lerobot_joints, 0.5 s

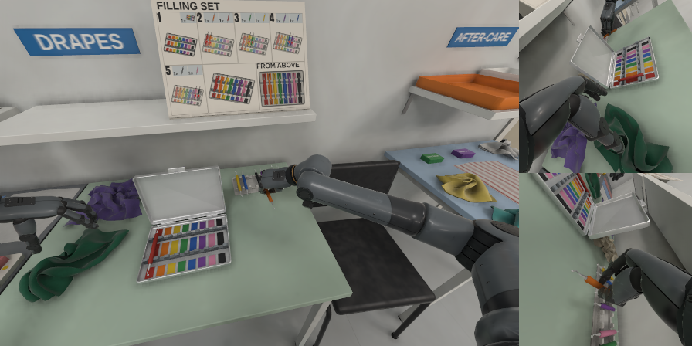R joints 43 62 -50 111 65 -36 -29, 630 -112 848, 50 4 -87, 22 96 17, 0, tips 16 36 123, 24 57 125, 6 44 64, -14 43 56. L joints -3 74 18 106 104 -81 -42, 478 429 911, -1 -1 -100, -58 82 0, 94, tips 17 9 123, 29 -102 125, 6 -102 125, -18 -102 121. Torso joints 556. Base. Head -8 38. Camera 136 -12 1323, 78 -11 -62, -14 -99 0
{"right_j1.pos": 42.7, "right_j2.pos": 61.5, "right_j3.pos": -50.5, "right_j4.pos": 111.3, "right_j5.pos": 65.5, "right_j6.pos": -35.8, "right_j7.pos": -28.7, "right_grip.pos": 0, "right_thumb_x.pos": 16.2, "right_thumb_y.pos": 36.4, "right_thumb_z.pos": 123.3, "right_index_x.pos": 24.4, "right_index_y.pos": 57.4, "right_index_z.pos": 124.7, "right_middle_x.pos": 5.6, "right_middle_y.pos": 44.5, "right_middle_z.pos": 64.0, "right_ring_x.pos": -13.6, "right_ring_y.pos": 43.1, "right_ring_z.pos": 56.3, "left_j1.pos": -3.1, "left_j2.pos": 74.1, "left_j3.pos": 18.1, "left_j4.pos": 106.4, "left_j5.pos": 104.0, "left_j6.pos": -81.2, "left_j7.pos": -41.5, "left_grip.pos": 98, "left_thumb_x.pos": 16.5, "left_thumb_y.pos": 8.6, "left_thumb_z.pos": 123.2, "left_index_x.pos": 28.6, "left_index_y.pos": -101.7, "left_index_z.pos": 124.9, "left_middle_x.pos": 5.6, "left_middle_y.pos": -102.4, "left_middle_z.pos": 124.7, "left_ring_x.pos": -17.5, "left_ring_y.pos": -101.9, "left_ring_z.pos": 120.6, "t1.pos": 555.7, "forward.pos": 0.0, "left.pos": 0.0, "turn_left.pos": 0.0, "pan.pos": -8.0, "tilt.pos": 38.1}

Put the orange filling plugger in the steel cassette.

{"right_j1.pos": 34.5, "right_j2.pos": 59.2, "right_j3.pos": -50.1, "right_j4.pos": 126.9, "right_j5.pos": 43.3, "right_j6.pos": -42.2, "right_j7.pos": -9.7, "right_grip.pos": 0, "right_thumb_x.pos": 18.8, "right_thumb_y.pos": 45.5, "right_thumb_z.pos": 120.8, "right_index_x.pos": 23.5, "right_index_y.pos": 48.3, "right_index_z.pos": 121.4, "right_middle_x.pos": 5.6, "right_middle_y.pos": 44.5, "right_middle_z.pos": 63.9, "right_ring_x.pos": -13.5, "right_ring_y.pos": 43.2, "right_ring_z.pos": 56.2, "left_j1.pos": -3.1, "left_j2.pos": 74.1, "left_j3.pos": 18.2, "left_j4.pos": 106.5, "left_j5.pos": 103.9, "left_j6.pos": -81.2, "left_j7.pos": -41.5, "left_grip.pos": 98, "left_thumb_x.pos": 16.6, "left_thumb_y.pos": 8.8, "left_thumb_z.pos": 123.6, "left_index_x.pos": 28.8, "left_index_y.pos": -101.7, "left_index_z.pos": 124.9, "left_middle_x.pos": 5.6, "left_middle_y.pos": -102.7, "left_middle_z.pos": 124.7, "left_ring_x.pos": -17.7, "left_ring_y.pos": -102.1, "left_ring_z.pos": 120.6, "t1.pos": 555.7, "forward.pos": 0.0, "left.pos": 0.0, "turn_left.pos": 0.0, "pan.pos": -8.0, "tilt.pos": 38.0}
